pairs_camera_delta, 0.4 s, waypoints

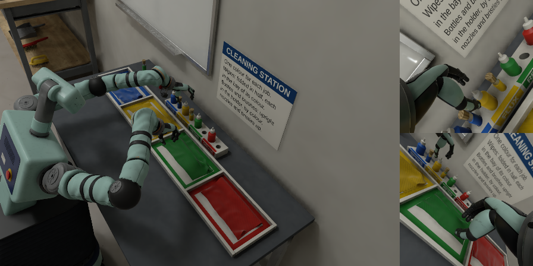R -125 30 1286, -2 70 71, 81 -41 42, 27, tips 13 19 104, 18 59 105, 3 59 105. L -69 -161 1551, 15 66 74, -92 36 -13, 50, tips 12 -8 105, 18 -71 105, 3 -71 105. Base. Camera 1066, 7 -73 -68

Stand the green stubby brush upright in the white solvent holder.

R: position x=+0 y=+0 z=+0 grip=-1 thumb thumb_x=+0 thumb_y=+0 thumb_z=+0 index index_x=+0 index_y=+1 index_z=+0 middle middle_x=+0 middle_y=+0 middle_z=+0 | L: position x=-55 y=-45 z=+3 rotation rx=-1.0 ry=-3.7 rz=-2.4 grip=+1 thumb thumb_x=+0 thumb_y=+0 thumb_z=+0 index index_x=+0 index_y=+0 index_z=+0 middle middle_x=+0 middle_y=+0 middle_z=+0 | base forward=+0 left=+1 turn_left=+0.0
